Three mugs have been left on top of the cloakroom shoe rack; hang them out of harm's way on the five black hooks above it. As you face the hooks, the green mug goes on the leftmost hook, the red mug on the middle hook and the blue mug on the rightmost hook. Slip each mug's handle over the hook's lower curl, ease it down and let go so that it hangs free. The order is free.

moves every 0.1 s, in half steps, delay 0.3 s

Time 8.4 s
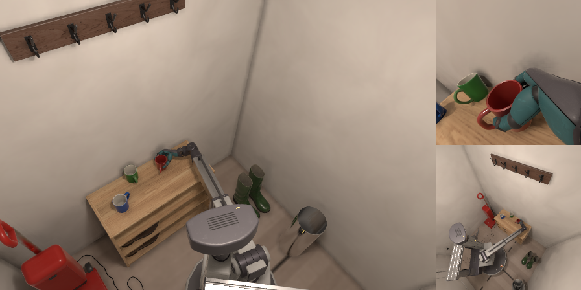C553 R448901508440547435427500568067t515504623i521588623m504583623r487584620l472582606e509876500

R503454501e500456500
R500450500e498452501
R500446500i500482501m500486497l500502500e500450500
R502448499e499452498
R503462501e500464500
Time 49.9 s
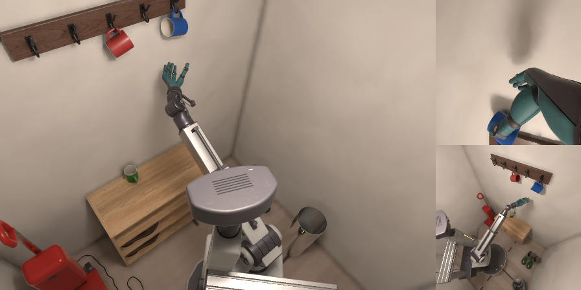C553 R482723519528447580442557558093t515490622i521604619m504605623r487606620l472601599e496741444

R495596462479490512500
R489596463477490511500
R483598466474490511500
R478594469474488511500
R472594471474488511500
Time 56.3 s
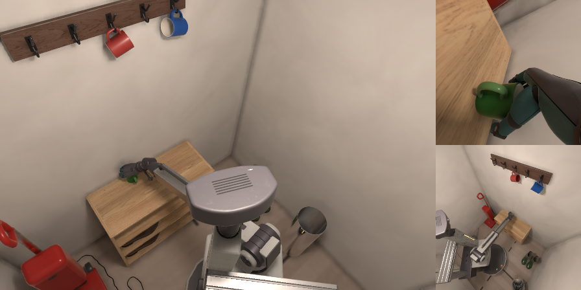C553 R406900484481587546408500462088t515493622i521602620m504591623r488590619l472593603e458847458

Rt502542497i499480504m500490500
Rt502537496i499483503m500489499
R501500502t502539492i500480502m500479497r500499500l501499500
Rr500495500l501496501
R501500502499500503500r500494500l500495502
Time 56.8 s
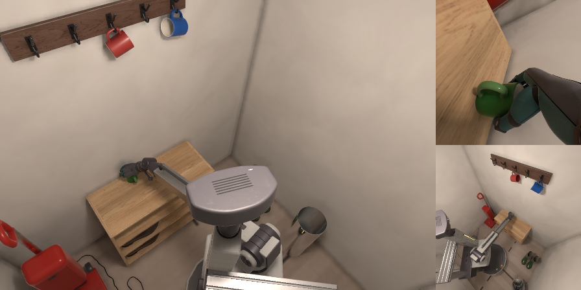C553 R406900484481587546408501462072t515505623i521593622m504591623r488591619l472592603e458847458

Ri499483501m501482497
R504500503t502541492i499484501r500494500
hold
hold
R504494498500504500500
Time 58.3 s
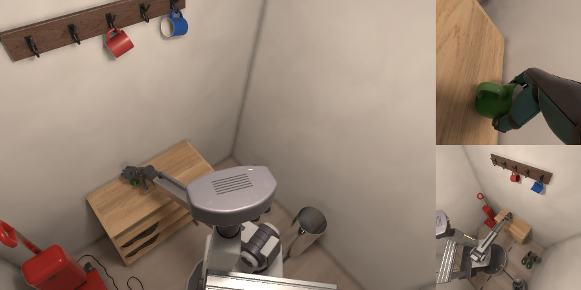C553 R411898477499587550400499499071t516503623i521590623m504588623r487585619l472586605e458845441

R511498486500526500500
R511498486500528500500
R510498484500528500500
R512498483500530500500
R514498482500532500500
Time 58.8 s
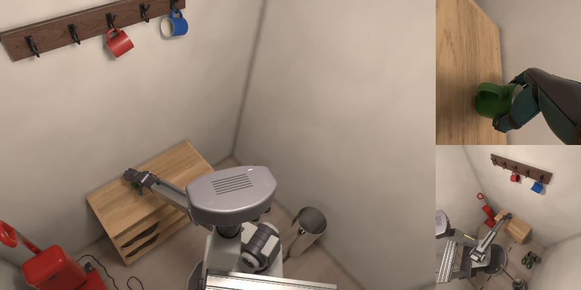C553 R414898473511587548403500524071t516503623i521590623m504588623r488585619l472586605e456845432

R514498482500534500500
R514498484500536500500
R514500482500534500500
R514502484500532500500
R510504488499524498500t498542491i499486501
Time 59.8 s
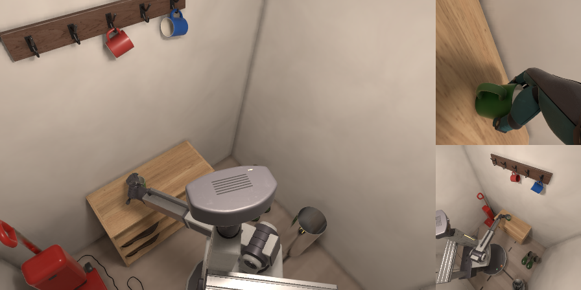C553 R420900465533587537426499567071t515503623i521590623m504588623r488586619l472586605e448846418

R503500501t500532496i500490501m501487498r500496500
Rt500511500i500497501m500496500r500499500
Rt500499500i500501500m500501500r500501500
Rl500501500
Ri500501500m500501500r500501500
Rt500501500m500501500r500501500l500502499
Rt500498500i500502500m500503500r500503500l500503499
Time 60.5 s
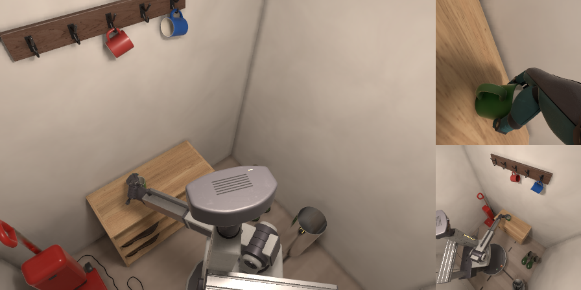C553 R420900465534587537426500568075t514500623i521591622m504589623r487587619l472586605e447846418

Rt501494499i500506499m500507500r500510500l500507497
Rt501495499i500508498m500507500l500508497
Rt501498499i500507498m500504500
R501496502t500499500m500504500r500505500l500505497
R500486500t500496500i500504499m501507500r500507500l500506497
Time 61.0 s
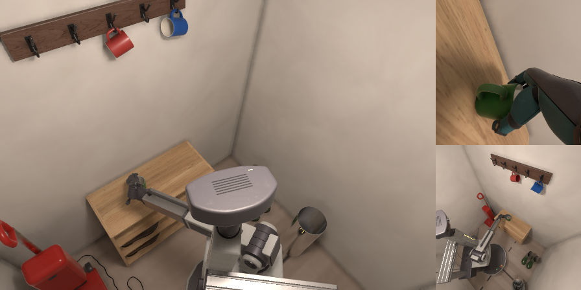C553 R421900465534587537426500568086t515496622i521597621m503596623r487595620l472593603e447846418

R498474496t500494500m501508500r500507500l500506497
R494460492
R491448491
R491434491495500503500r500501500
R493424495490500507500
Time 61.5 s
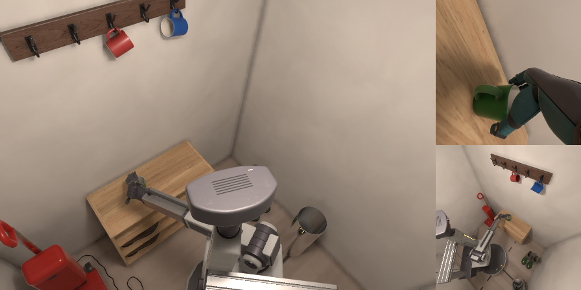C553 R420895464534587537426500568093t515490622i521603619m504604623r487605619l472601599e447842417

R501420506485498514500
R511428517476496519500
R516444523470496521500
R515460526471498523500
R514470524471498523500
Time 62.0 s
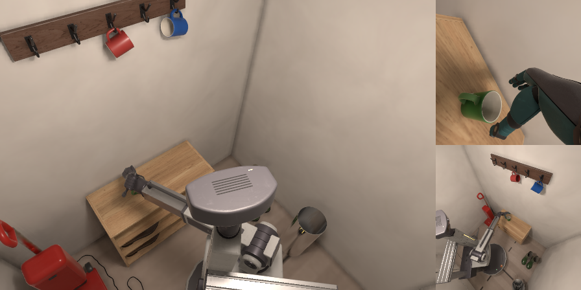C553 R418875464525593526425501566093t515490622i521603619m504605623r487606619l472602598e451822422

R515480522471496523500
R515486522471496523500
R514490520473498522500
R513496518471498523500
R512500516471496523500
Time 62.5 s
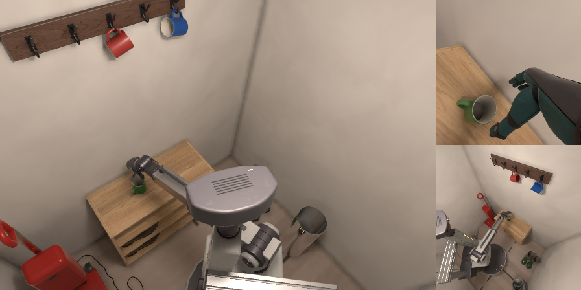C553 R421868468503600500423503563093t515490622i521603619m504605623r487606619l472602598e463814438

R512502516471496523500
R513504514470498521500
R514506515470498521500
R514508515471496523500
R515512517471496523500
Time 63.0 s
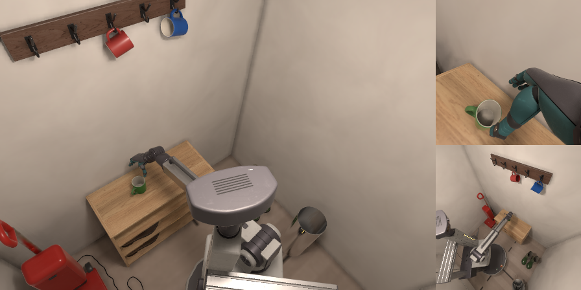C553 R423868471483595473420503560093t515490622i521603619m504605623r487606619l472602598e473817453

R516514519471498523500
R519518520470498521500
R522524523470496521500
R524534526473496522500
R525540528477498520500
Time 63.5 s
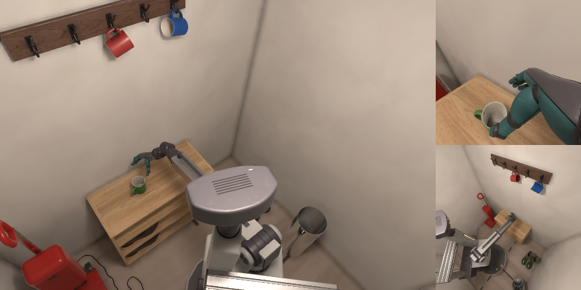C553 R426871475466579448418502557093t515490622i521603619m504605623r487606619l472602598e483828467

R520540523482500513500
R514534515488500508500
R508520507493500504500
hold
R502500499500500500500
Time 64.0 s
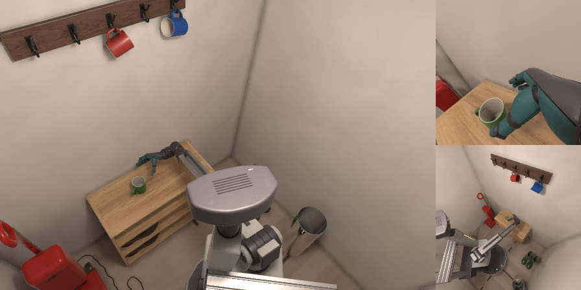C553 R431880480456561434417500555093t515490622i521603619m504605623r487606619l472602598e490845479

hold
R500500500
R493510495500496500500
R484522486500494500500
R477534476500494500500
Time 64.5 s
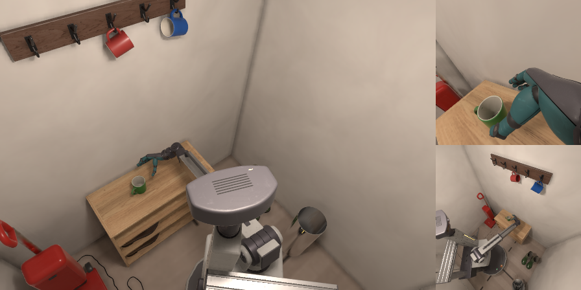C553 R431881480456560434417500556093t515490622i521603619m504605623r487606619l472602598e491846480

R472542467
R473544462500498500500
R478542464
R481536467
R483534470t500502500i500498500m500498499r500498500l500499501
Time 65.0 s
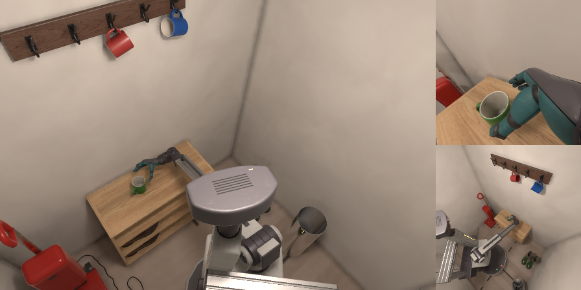C553 R425891473459560432414500552093t515490622i521603619m504605623r487606619l472602598e484854475

R488524479i500499500m500500499r500495500l500497502
R490516485t500511502i500495501m500497500r500496500
R496510491t500501500i500501500r500499500l500499500
Rt500501500i500501500m500499500r500499500l500499500
Rt500498499i500500501m500498500
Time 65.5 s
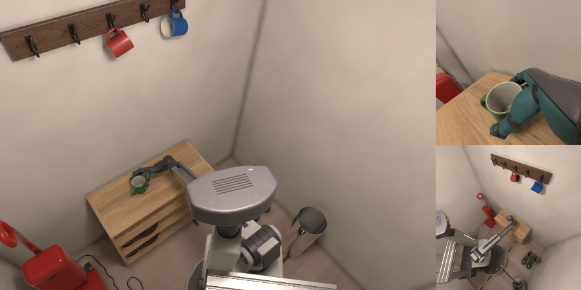C553 R420899465459560432414500552093t515493622i521601619m504604623r487602620l472599600e480862469

Rr500499500
Ri500501500r500499500l500502499
Rt500504500i500501500m500496500r500496500l500500501
Rm500495500
Rt500505500m500495500r500496500
Rt500505500m500495500r500496500l500498501
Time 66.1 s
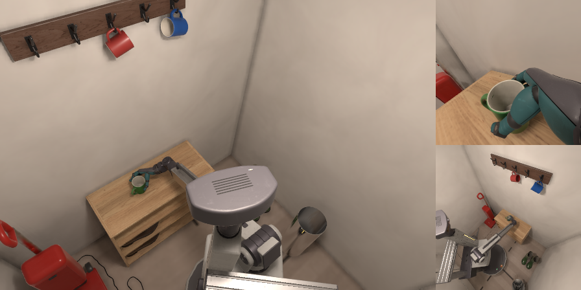C553 R420900465459560432414500552092t515494622i521602620m504601623r487600620l472599599e480862469

Rm500495500r500496500l500497502
Rt500504500m500495500r500496500
Rt500499500m499495500r500496500
Rm499495500r500496500l501497501
Rm500495500r500496500l501496502
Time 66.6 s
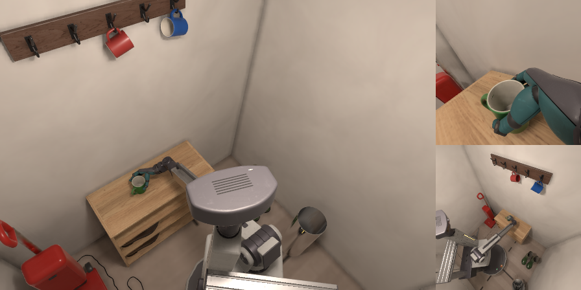C553 R420900465459560432414500552082t515500622i521602620m505593623r487594620l472596601e480862469

Rm500495500r500496500l500497501
Rt500507501i500497501m500498500r500501500l500498501
Rt501523500i499489503m500494500
Rt502538496i499482504m500490499
Rt502541493i499481503m500487498
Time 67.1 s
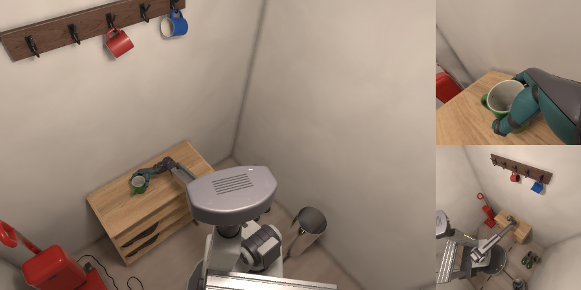C553 R420900465459560432414500552081t515499622i521602620m504588623r487588620l472592603e480862469

Rt502542492i500482503m500485498l500499500
Rr500498500l500497501
Ri500485502m501485498
hold
hold
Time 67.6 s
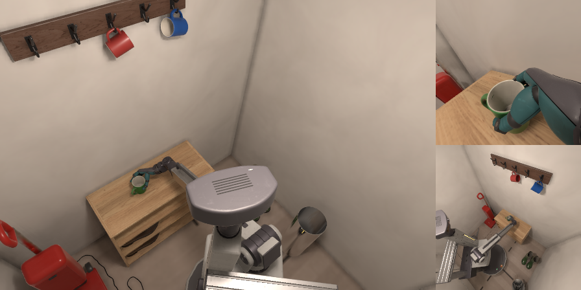C553 R420900465459560431414500552073t516503623i520595622m504587623r487590620l472591604e480862469

R503490501
R501478502e500480500
R501462502t503542491i500485502r500495500e498464501
R502450499e497452499
R503444501e500448500
R501446502e498448501
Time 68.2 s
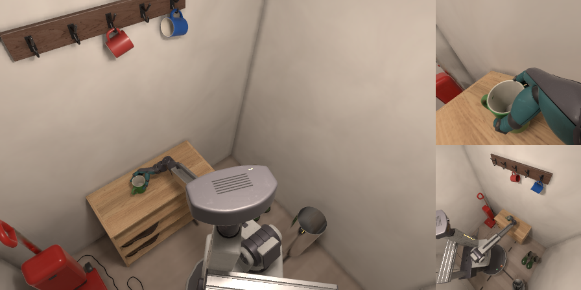C553 R420896465459560432414500552073t514502623i521595622m504587623r487589620l472588604e480857469

R501450502e498452501
R503454501e497456499
R503454501e500456500
R503452501e500456500
R503456501e497458499
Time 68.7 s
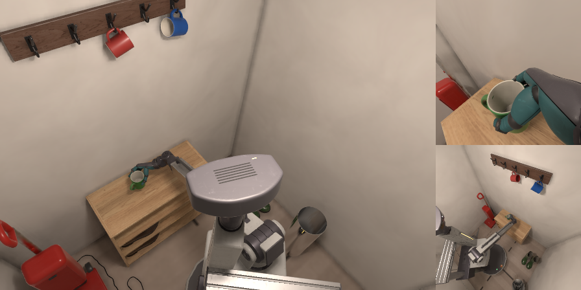C553 R420883465459560432414500552073t514503623i521595622m504587623r487588620l472588604e480844468

R501460502e498462501
R501468502t505542491i500486502m500485498r500495500e496468502
R503482501
hold
hold
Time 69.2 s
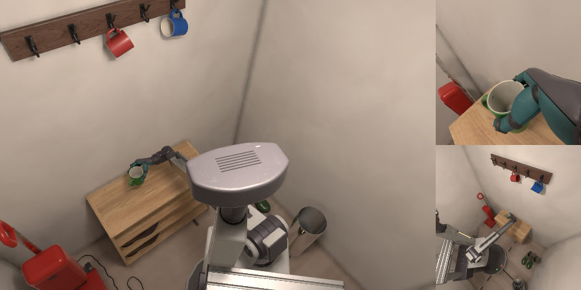C553 R420871465459560432414500552073t514503623i521595622m504587623r487588620l472588604e480833469

hold
hold
R501494502
R500482500
R498464496498502501500
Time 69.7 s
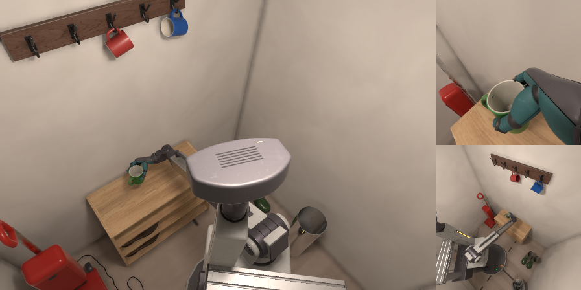C553 R420870465459560432414500552073t515503623i521595622m504587623r487588619l472588604e480832468

R497442490496504500500
R494422483494506501500
R489408478489508501500
R488400475487510502500
R486396471485512501500
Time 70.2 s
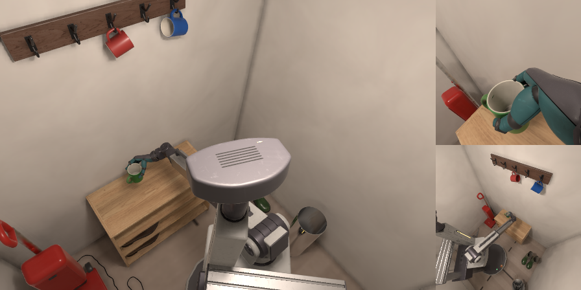C553 R419858463457558431416501554073t515503623i521595622m504587623r487588619l472588604e480822465

R486396471483512502500
R485396474483514502500
R483396475481514503500
R483398475479514503500
R484396477479516503500
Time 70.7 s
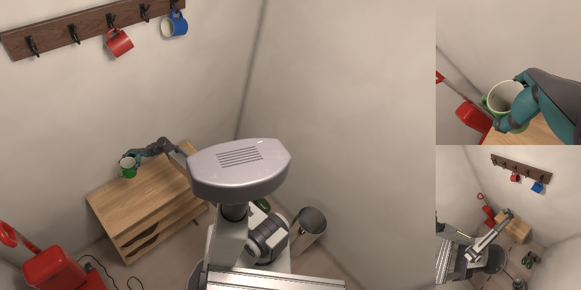C553 R414830455448548430423509563073t515503623i521595622m504587623r487588619l472588604e479800456

R485396478478518504500
R484396481477518503500
R483396484476518505500t503542491i500487502r501495500
R483396484477518507500
R484396486477518507500
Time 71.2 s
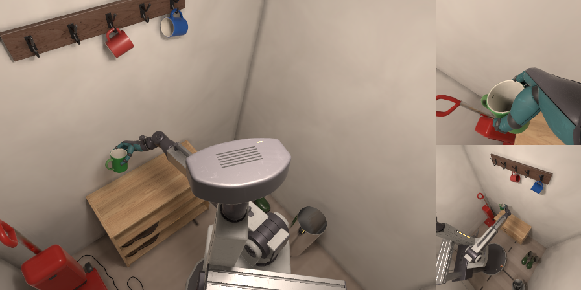C553 R408801449436534431433522571073t515503623i521595622m504587623r487588619l472588604e478779446

R485394487474518506500
R485396487475518508500
R485396487475518508500
R486394489476518510500
R487394491476516510500
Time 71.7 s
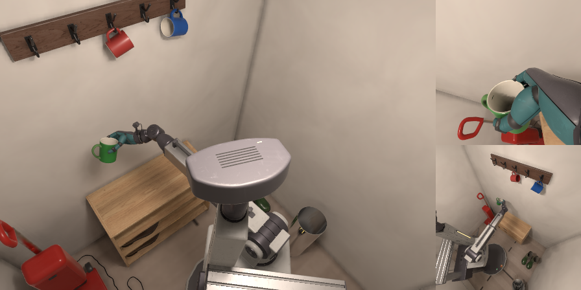C553 R403775445425517437444534576073t515503623i521595622m504587623r487588619l472588604e477763439

R488396493476516510500
R489396492475516512500
R489396492475516512500
R489394492477514511500
R490394494477514511500
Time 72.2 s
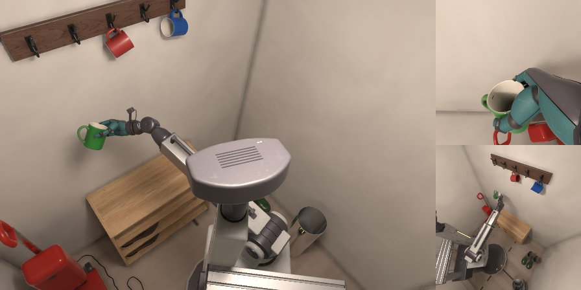C553 R398746442414497448454547575073t514503623i521595622m504587623r487588619l472588604e475743431

R490392494478512513500
R491392495479512512500
R491392495479512512500
R490394494479510512500i499488502
R491394495482508513500
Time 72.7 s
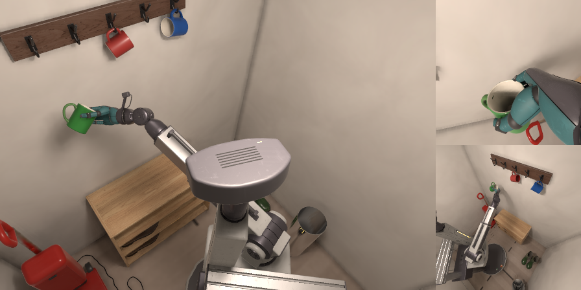C553 R394713440409477465458559569073t514503623i521595622m504587623r487588619l472588604e471719422

R489392501484508512500
R488394503486506512500
R488408508488506508500
R489422514490504507500
R490442516492502506500
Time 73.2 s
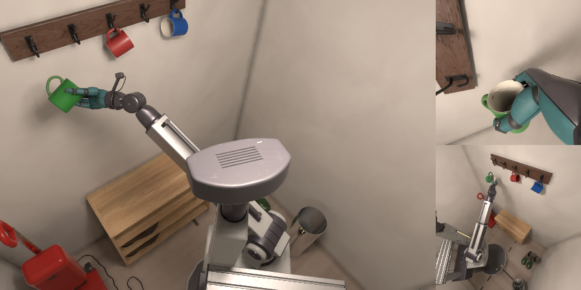C553 R390686439410464476457565562073t514503623i521596621m504587623r487588619l472588604e467702419

R495462516495502504500
R500480509497502504500
R503490505
R504496503
hold
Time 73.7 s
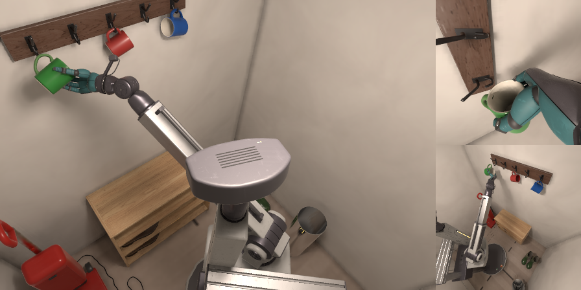C553 R387670443411459481456568559073t514503623i521596621m504587623r487588619l472588604e462686420

hold
hold
R504498503
R504498505
hold
R504498503
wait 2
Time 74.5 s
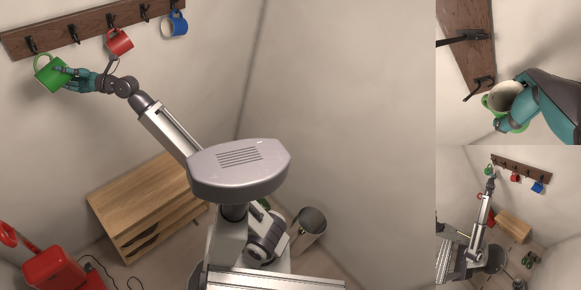C553 R387670443411458482456568559073t514503623i521596621m504587623r487588619l472588604e463686421

R495496513499500503500
R487496524500502504500i500489502r500494500
R482496531501502506500
R480498532
R483502529
R487504524499502503500
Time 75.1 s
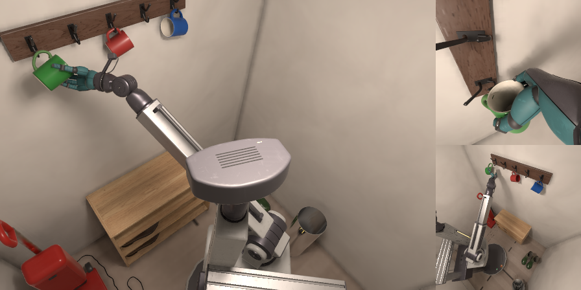C553 R384669447412456482455566560073t515503623i521596621m504587623r487588619l472588604e459687424

R490506521
R491508518500500500500
R494508514
R495510513
R495512512501500502500
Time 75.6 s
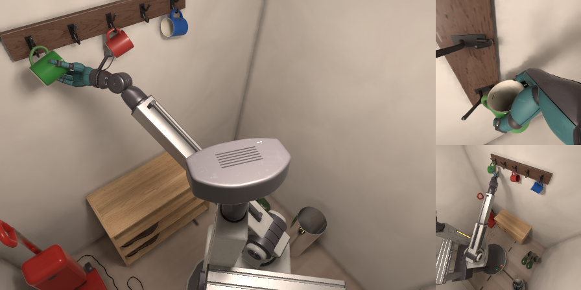C553 R380671453413455482454565560073t515503623i521596621m504587623r487588619l472588604e455689429

R495512512502500504500
R496512511505500506500
R497516513508500507500
R497518513511500508500
R497516513512500510500
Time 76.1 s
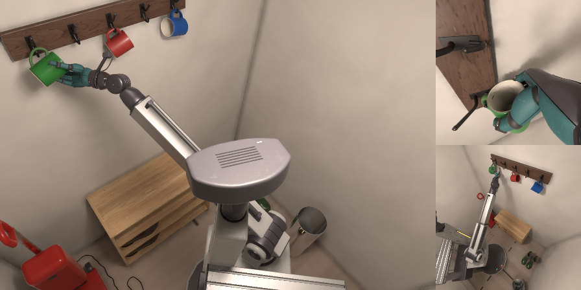C553 R377675455414453481452563562073t515503623i521596621m504587623r487588619l472588604e453693431

R498512510509500509500
R500508509505502506500
hold
R504500505500500500500
hold
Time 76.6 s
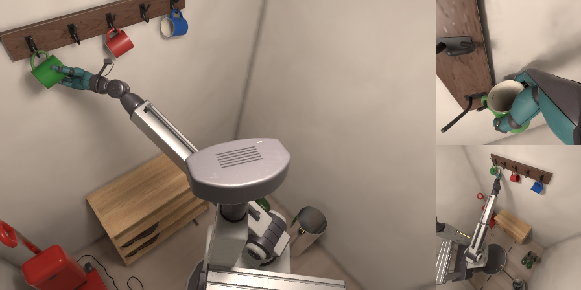C553 R376679457417449477448553567073t515503623i521596621m504587623r487588619l472588604e451701434

hold
R504498503
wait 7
Rt502530496i500492501m500489499r501495501
Rt500509500i500498501m500497500r500499500
Rt500499500i500501500m500501500r500501500
Rl500501500
Rm500501500r500501500
Rt501500500i500501500m500501500r500501500l500502499
Rt501498500i500503499m500503500r500503500l500503499
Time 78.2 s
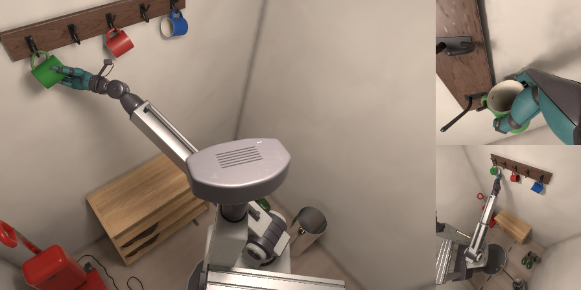C553 R376679457417449477449553567077t514501623i521598621m504589623r487589619l472588604e451701434

Rt501493499i500506498m500509500r500506500l500506498
Rt501495499m500510499r501506500l500506498
Rt500498499i500503499m500507499r501507500
R504502503t500497500m500505500r501509499l500505497
R510508506t500495500m500506500r500511499l500506497
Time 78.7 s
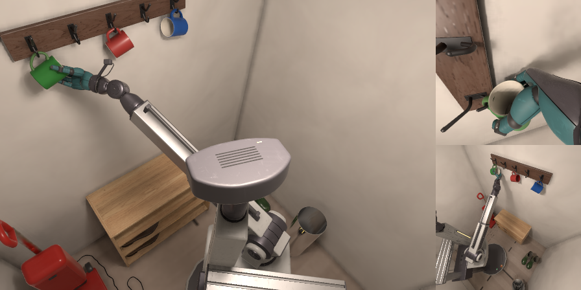C553 R376679457417449477449553567087t515496622i521602619m504595623r487595619l472593603e451701434

R518516509r500504500
R523522511
R527526514
R529530515
R537534513
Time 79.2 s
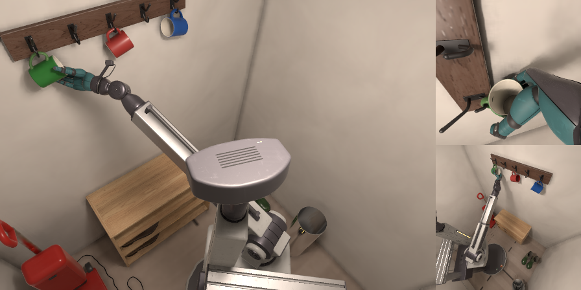C553 R378682458417449477448553567093t515491622i521604619m504605623r488607619l472601599e453705435

R548538503
R559542489
R564542471
R561542457
R552540452
